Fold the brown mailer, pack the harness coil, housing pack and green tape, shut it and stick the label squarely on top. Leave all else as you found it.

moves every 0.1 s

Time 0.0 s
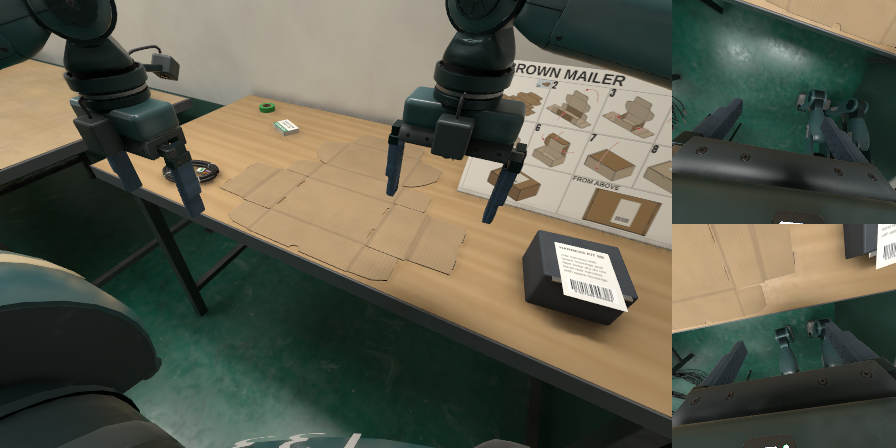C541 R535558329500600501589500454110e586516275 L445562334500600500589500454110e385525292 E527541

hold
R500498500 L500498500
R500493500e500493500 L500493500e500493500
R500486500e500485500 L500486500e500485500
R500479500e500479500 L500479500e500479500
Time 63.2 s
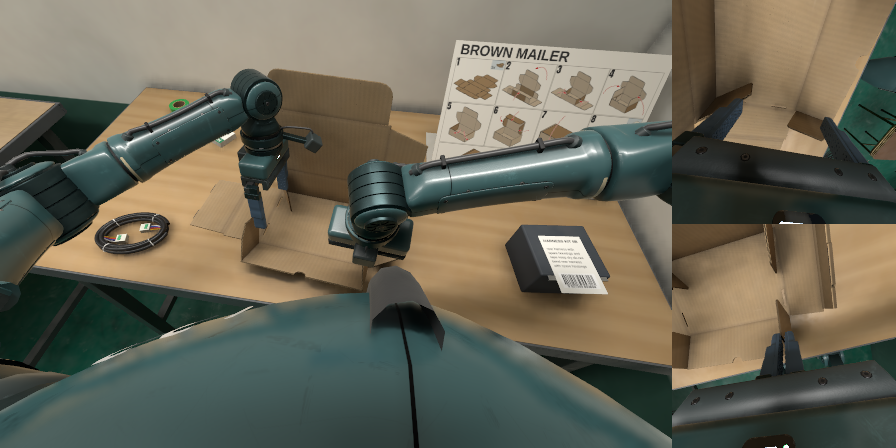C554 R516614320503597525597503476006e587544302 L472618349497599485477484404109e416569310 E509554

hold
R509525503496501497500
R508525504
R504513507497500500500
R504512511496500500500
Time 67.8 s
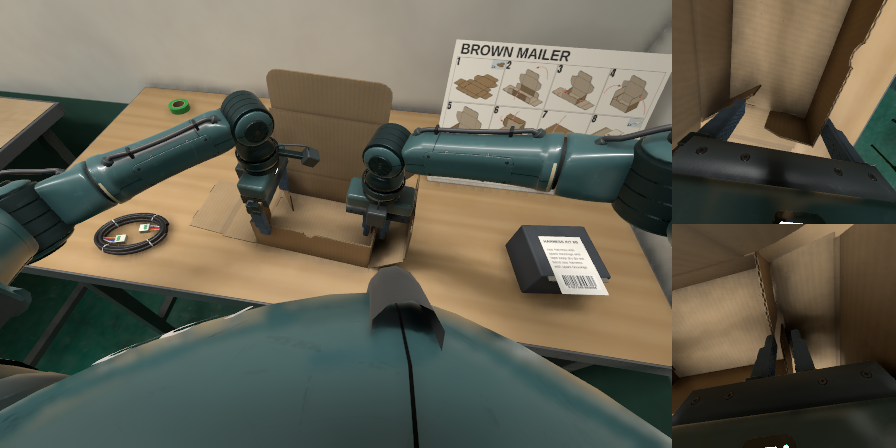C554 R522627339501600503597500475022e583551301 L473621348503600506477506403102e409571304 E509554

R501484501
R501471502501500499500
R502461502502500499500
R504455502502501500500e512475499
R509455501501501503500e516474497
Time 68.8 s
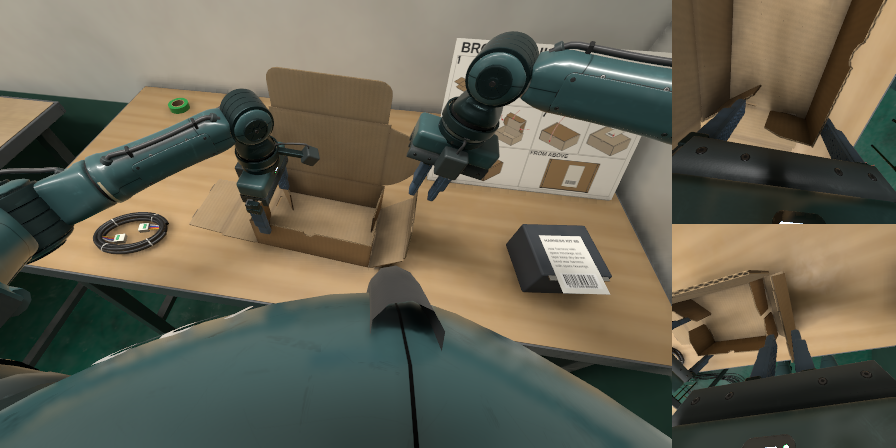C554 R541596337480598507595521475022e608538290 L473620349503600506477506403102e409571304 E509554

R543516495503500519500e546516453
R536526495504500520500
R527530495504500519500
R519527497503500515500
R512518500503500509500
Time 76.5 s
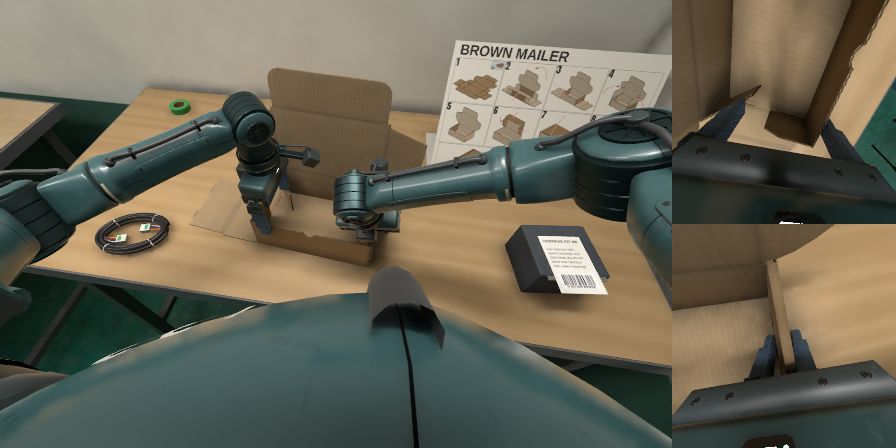C554 R526633347529588538595478478024e571549305 L473621349502600506477507403103e409572305 E509554

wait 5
R508525498
R508526498
R508527498
R508528498
hold
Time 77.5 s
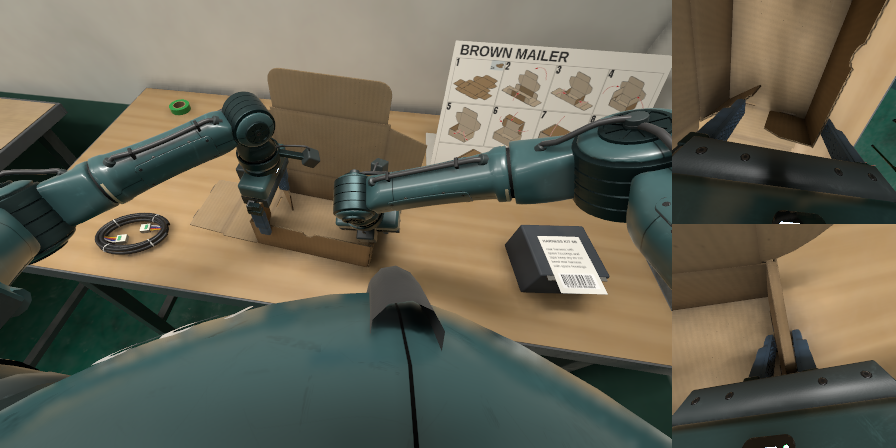C554 R526634347529588537595478478024e571549305 L473621349502600506477507403103e409572305 E509554

R508528498
hold
hold
hold
R508527498
R508524498502501496508
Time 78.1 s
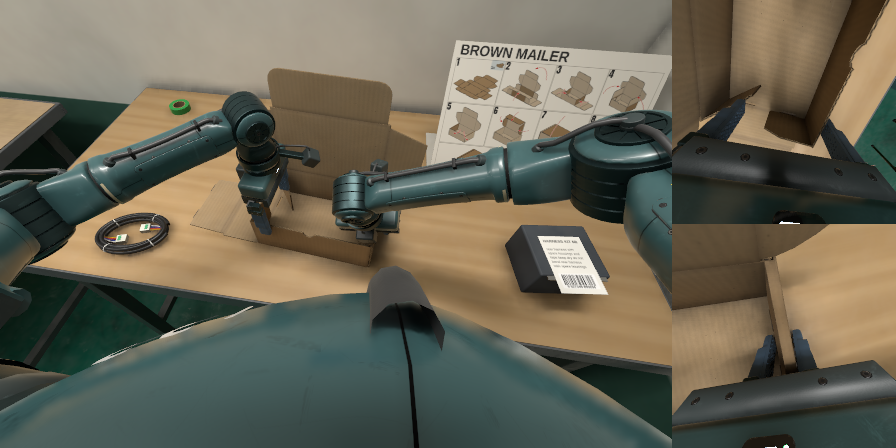C554 R526634347530588537595477477025e571550305 L474621349502600506477507403103e410572305 E509554

R508522498502501495508
R508521498
R508519498
hold
R508518498
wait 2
R507518498502501498490
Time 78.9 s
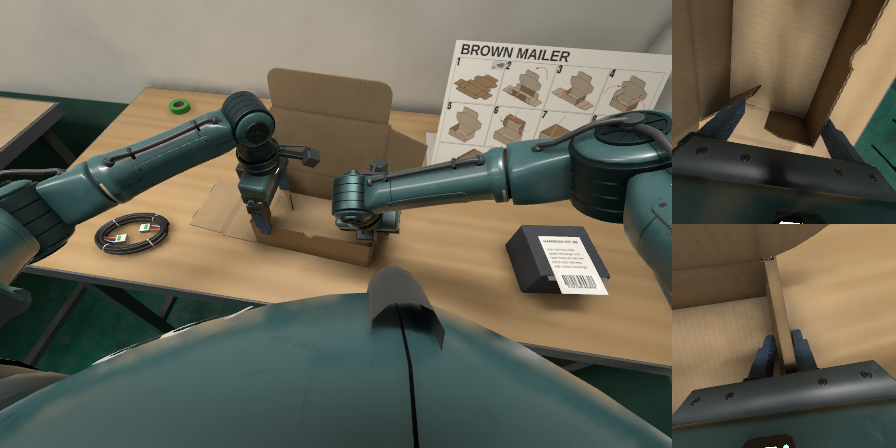C554 R526634346531588536594477477026e571549305 L474621349502600506477507403103e409572305 E509554

R505518498502501502500
R503518498501501507500
R501517498501500511490 L498514497493500502504
R500516499501499512490e516505496 L496512497
R499516499501499510483e515505495 L493509497
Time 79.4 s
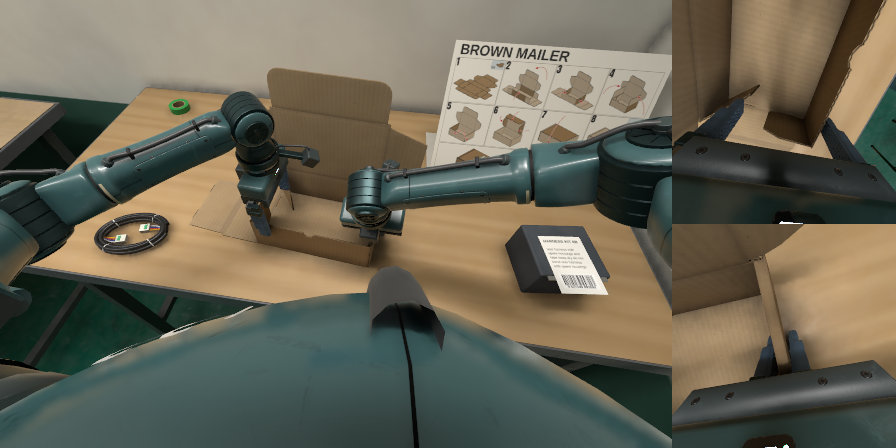C554 R524634346516592535596493474014e578550304 L473621349503600506477506403106e409572304 E509554

R500515500501499506500 L488503498
R502515500500499502500 L484495500494500502500
R502515500500499500500 L483486505495500502500
L484479511497501501460
L479478513498501501460
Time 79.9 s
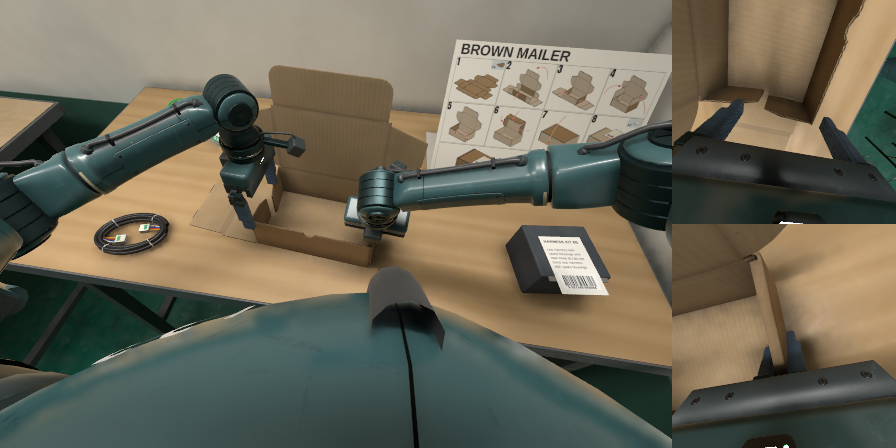C554 R524634345510593536597500474009e581550302 L466615349501600501475501403104e406568304 E509554

L471481514499498500460
L464487514500490500460
L461495514500481500460
L463503514499470501460
L467508514499460501460
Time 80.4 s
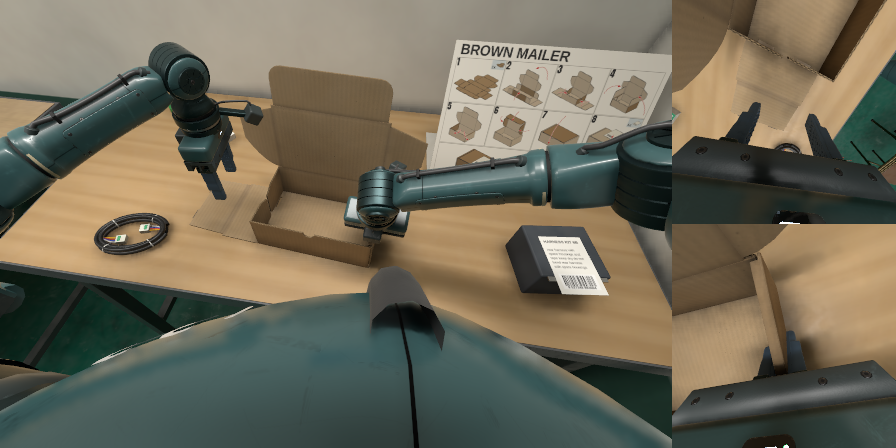C554 R524634346510593536597500474009e581550302 L449609356500600500501500400059e398563300 E509554

L470511514499455501460
L471511513500455500460
L471511513500455500460
L470511514500454501500
L472512514499456501500
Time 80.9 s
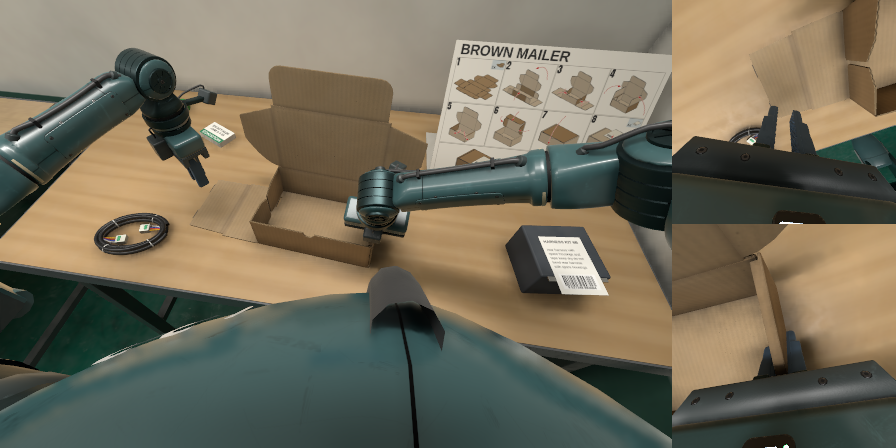C554 R524634346510593536597500474009e581550302 L433614362500600500574500432014e396565297 E509554

L474515513500460501500
L478523512500469500500
L483531512500480500500
L490536511500490500500
L495537508
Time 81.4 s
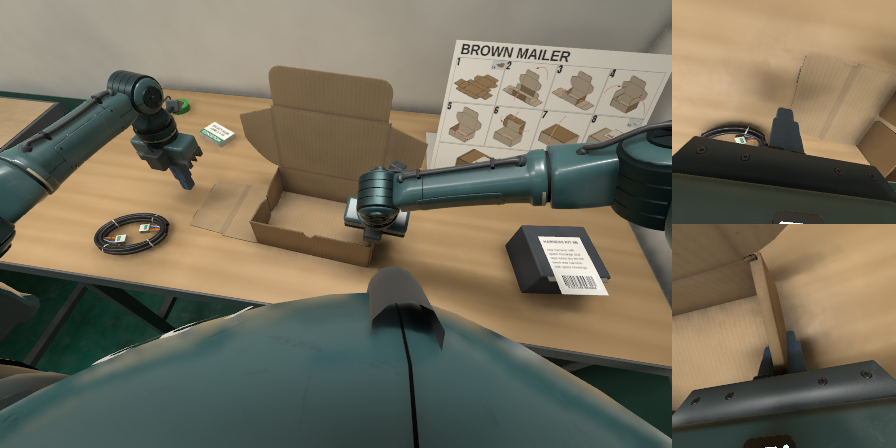C554 R524634345510593536597500474009e581550302 L423626368501600500597499475000e398569297 E509554

L497532505
L498525504
L500516502
L500511501
hold
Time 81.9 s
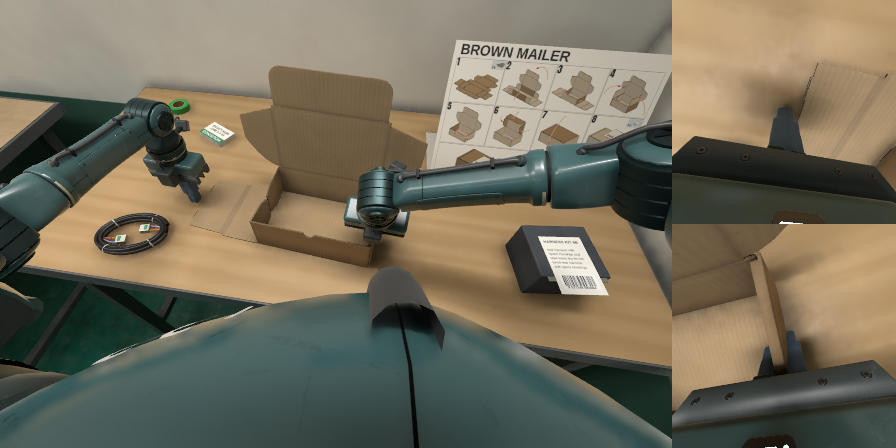C554 R524634346510593536597500474009e581550302 L422637369501600500597500475000e401572298 E509554

hold
hold
hold
L500502502
L500503503
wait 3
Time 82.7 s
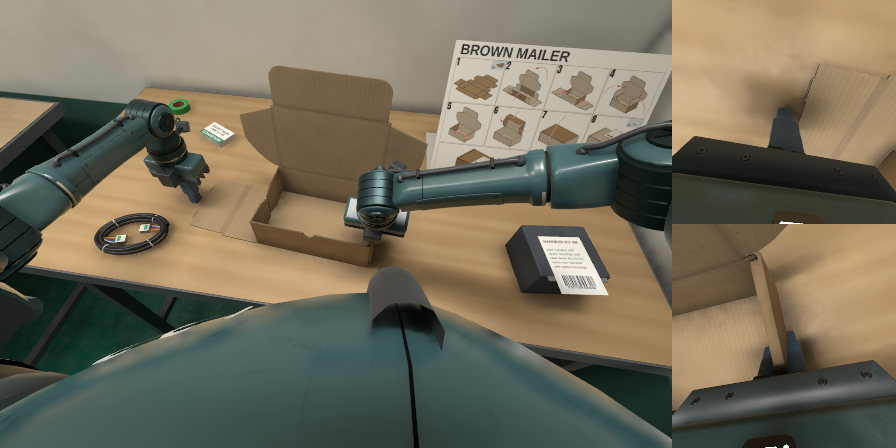C554 R524634346510593536597500474009e581550302 L422638370500600500597500475000e402572298 E509554

L505503501
L509503501
L512503499e501500502
L512503499499500500500e500498501
L508502499e500499501
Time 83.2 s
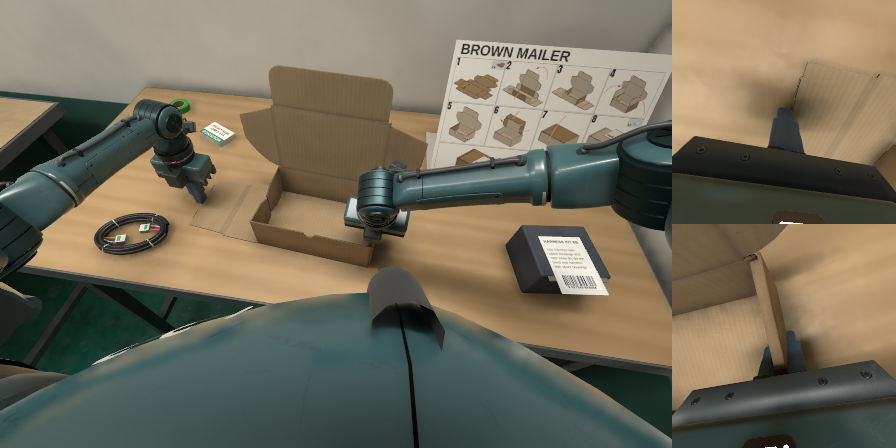C554 R524634346510593536597500474009e581550302 L425638369499600500597501475000e402572298 E509554

L504500500
L505496500
L505492500499500498500
L507487500498500492500
L509483500497501486500
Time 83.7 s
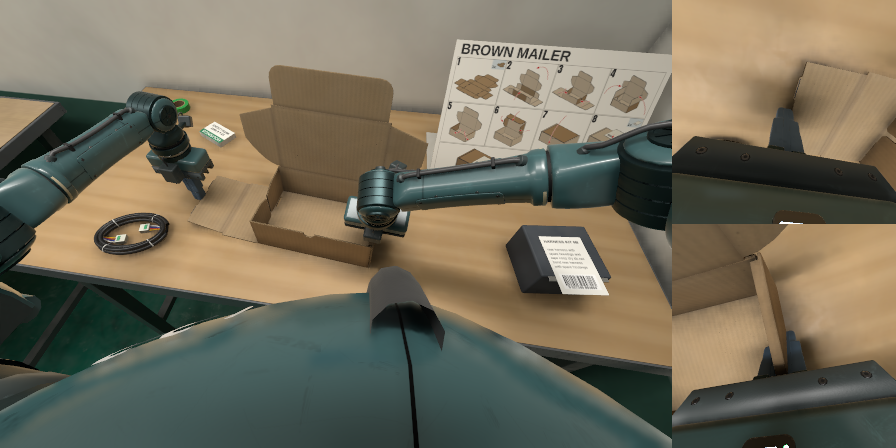C554 R524634346510593536597500474009e581549302 L426633369505600499597495476000e401571298 E509554

L512479499495501482500
L516477498495500480500
L523479497495500479500
L530485495495500479500
L534494494495500480500
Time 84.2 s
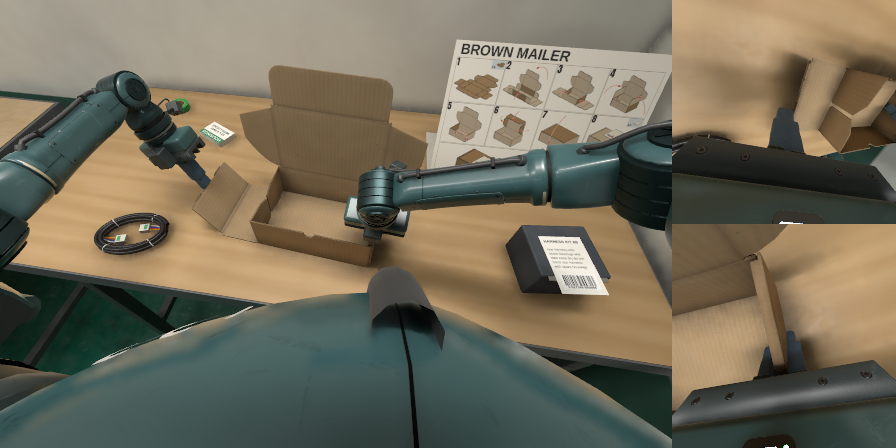C554 R524634346510593536597500475009e581550302 L436623366538592491589461477000e400570298 E509554

L531504494495500481500
L519517496495500481500
L509528499496500483506
L503531501497500490500
L502525501499500496513
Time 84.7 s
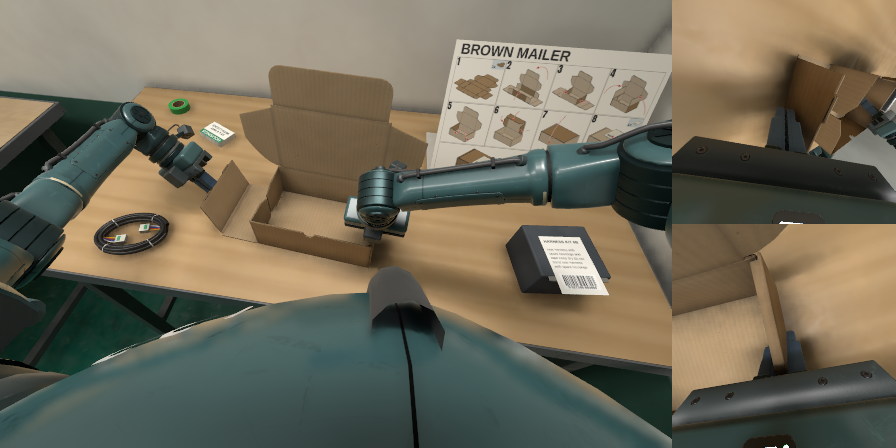C554 R524634346510593536597500475009e581550302 L442632365560579485576438480006e406576299 E509554

L503510501
L505495500500500500515
L510483499
L514476498500500500515
L518475497
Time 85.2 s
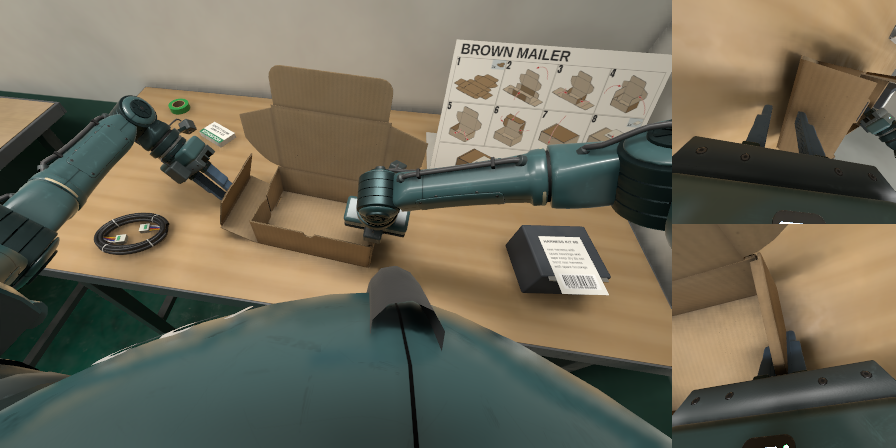C554 R524634346510593536597500475009e581550302 L446626364560579485576438480037e405576298 E509554

L523477496499501498515
L527483495498501496500
L530490494498500495513
L530493494499500496500
L530493494499500497510e502503499
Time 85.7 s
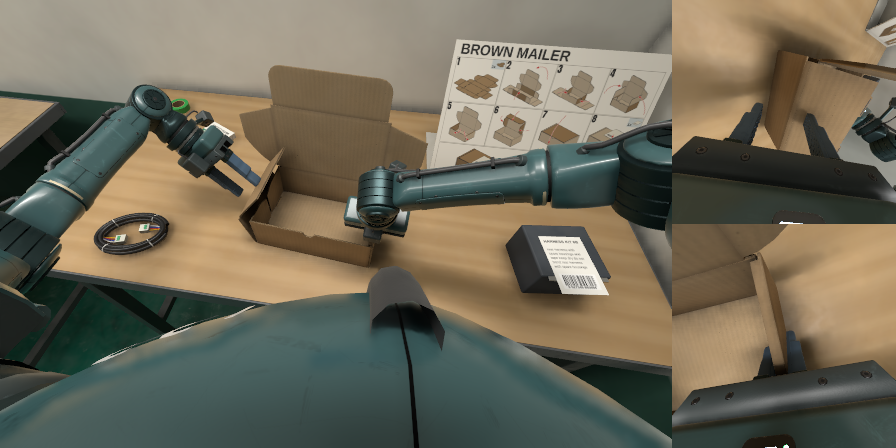C554 R524634346510593536597500475009e581550302 L460618360565574484572433481062e405577297 E509554

L529494494500500500500
L526497495501500505500
L520501497502500511497
L513505499503500516494
L509507499504500518500
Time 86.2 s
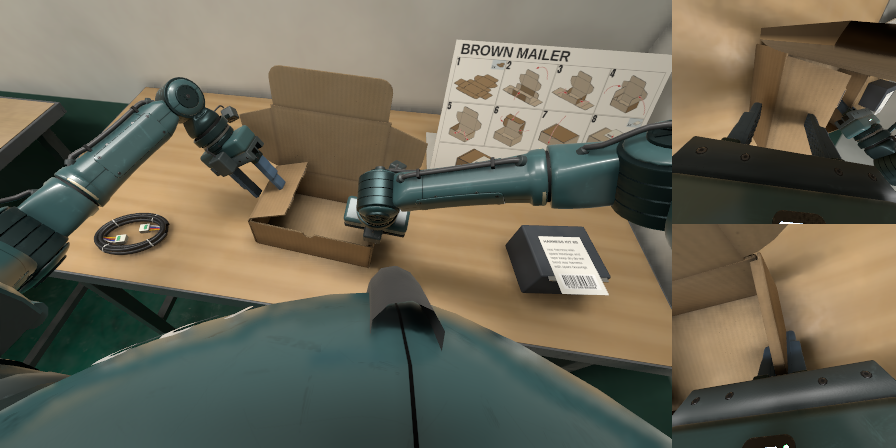C554 R524634346510593536597500475009e581550302 L471617357552585487582447479061e407577298 E509554

L508508499504500518500
L506510499504500518500
L504512500504500518500
L502509501502501512500
hold
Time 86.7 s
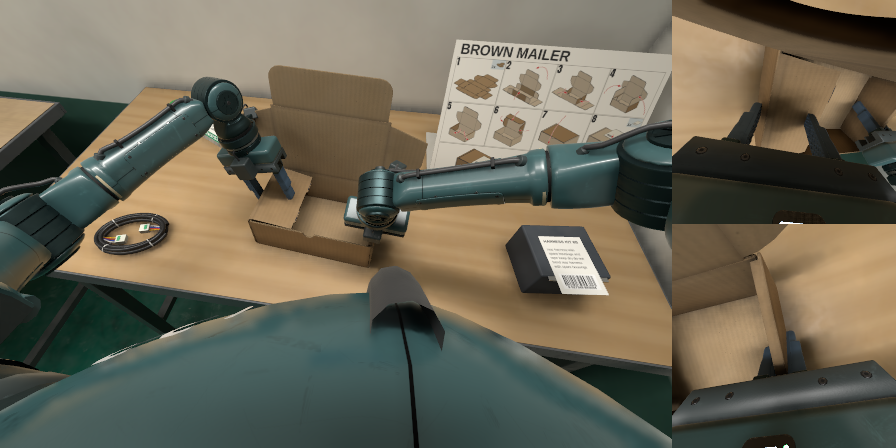C554 R524634346510593536597500475009e581550302 L473620356528596493593472476061e410576302 E509554

hold
hold
L500506502503499505496
L499510503508498511489
L499514505512498514500
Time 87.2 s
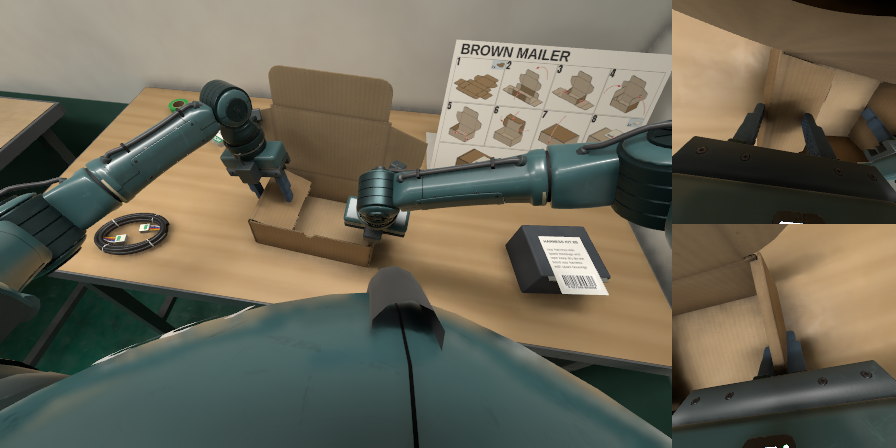C554 R524634346510593536597500475009e581550302 L473622357518598501595483476051e411576302 E509554

L498518506516498514490
L498523507518499510500
L498524507517499505492
L496522506515499500495
L498519505512500498500
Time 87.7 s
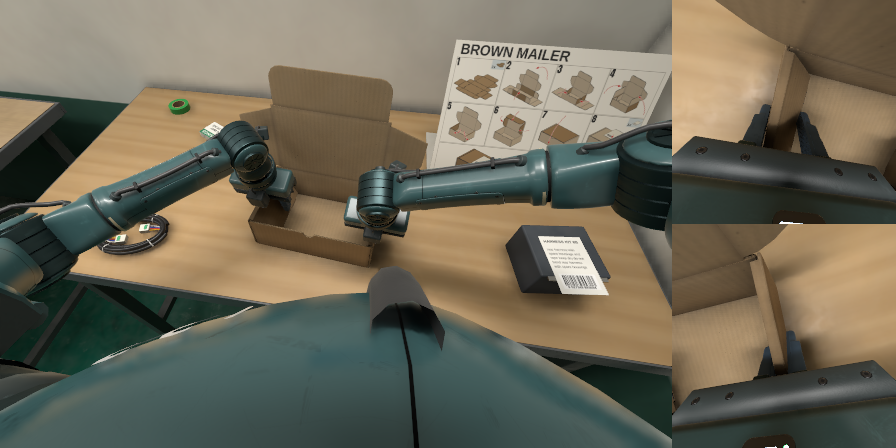C554 R524634346510593536597500475009e581550302 L472631359508595530597500475039e408579298 E509554

L496513505508500498500
L497507504505500499462
L496504504
L496503504501500500500
L494502503
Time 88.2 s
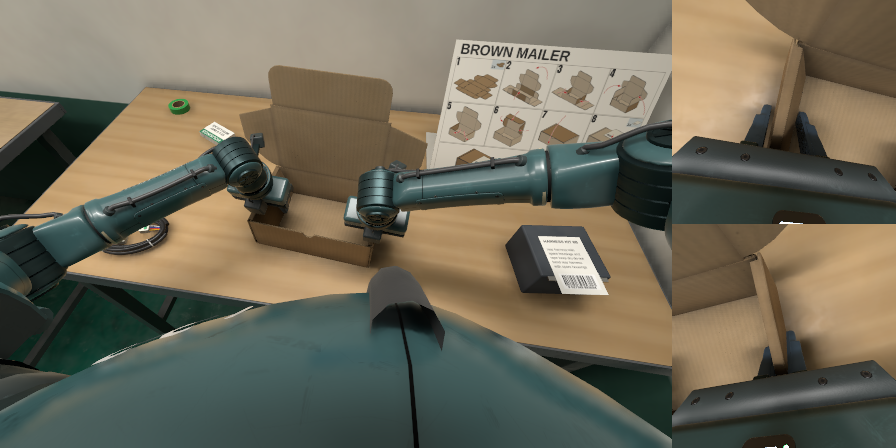C554 R524634346509593536597500475009e581550302 L471633360510593536597499475032e406580295 E509554

L492501504
L491500504
L493500504
L497500502
L498499502
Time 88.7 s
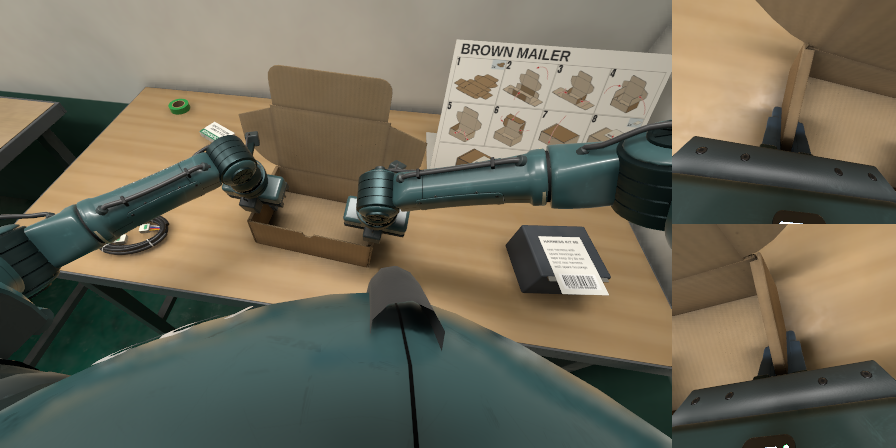C554 R524634346509593536597500475009e581550302 L469633361510593536597500475009e404579294 E509554

hold
hold
hold
R503515499 L497504503501500501507
L496507503503500503500
L495509504505500506500
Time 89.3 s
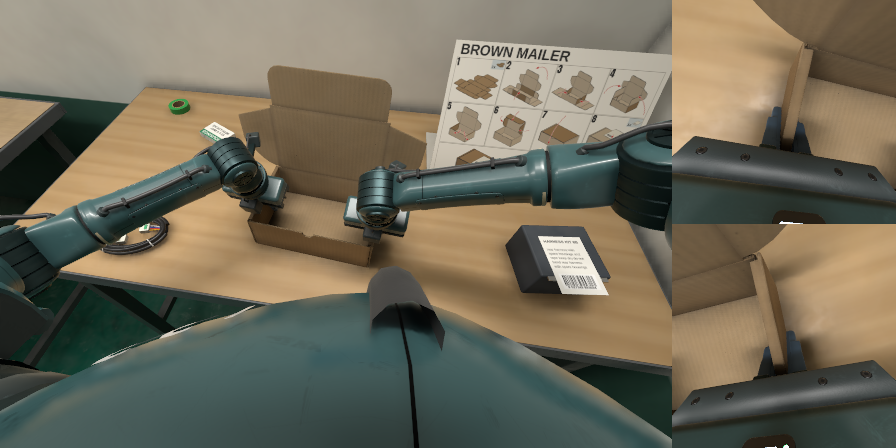C554 R523634346509593536597500475009e581550303 L468633361509592538597502474010e404580294 E509554

L493512504506499510507
L491514505507499513507
L490516505507499515507
L490519506507499515507
L489522506506498513507
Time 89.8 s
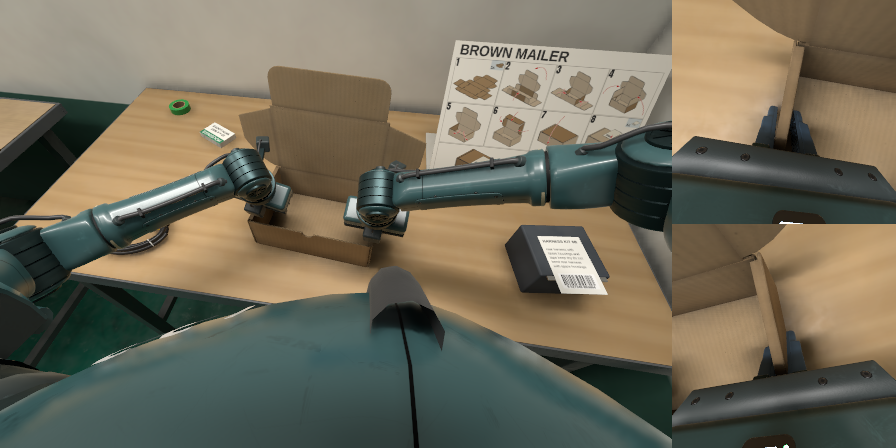C554 R523634346509593536597501475009e581550303 L468633363497588546595518473021e406581296 E509554

L490525505505498510507
L490528505504498508507
L490527504502498506507
L490527504502497506500
L490527504502497505507
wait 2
